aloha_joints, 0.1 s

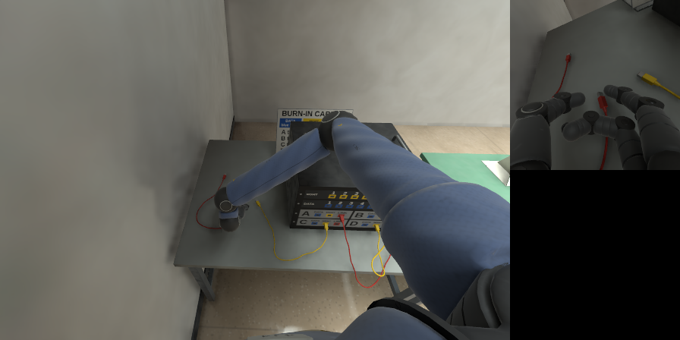R joints 73 19 -122 101 -58 -72 -62, 759 -71 859, 75 -15 -64, -45 -83 -33, 5, tips 0 -28 170, 15 24 178, -15 -25 119. Torso joints 926. Base. Head -14 46. Camera 136 -24 1742, 67 -16 -73, -24 -97 0
[1.279, 0.329, -2.128, 1.757, -1.011, -1.263, -1.076, 0.03, 0.000, -0.028, 0.170, 0.015, 0.024, 0.178, -0.015, -0.025, 0.119, 0.926, 0.000, 0.000, 0.000, -0.239, 0.806]

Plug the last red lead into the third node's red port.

[1.274, 0.340, -2.099, 1.771, -1.050, -1.270, -1.065, 0.03, 0.000, -0.029, 0.170, 0.015, 0.025, 0.178, -0.015, -0.025, 0.119, 0.926, 0.000, 0.000, 0.000, -0.238, 0.806]
